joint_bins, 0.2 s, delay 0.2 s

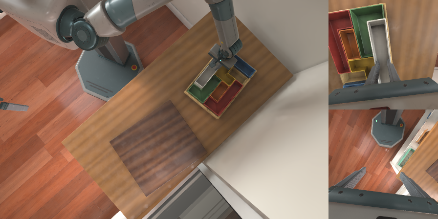R joints 95 18 -74 119 -77 103 -77, 442 -13 295, 0 0 -100, 0 100 0, 128. L joints 54 140 -121 97 -55 39 -85, -134 753 79, 0 -1 -100, -28 -96 0, 27. Torso joints 688. Base. Camera 282 621 1128, -8 -2 -100, -40 92 1

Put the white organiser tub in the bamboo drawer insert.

128 128 128 128 128 128 128 255 131 125 124 126 127 125 129 60 128 128 128 128
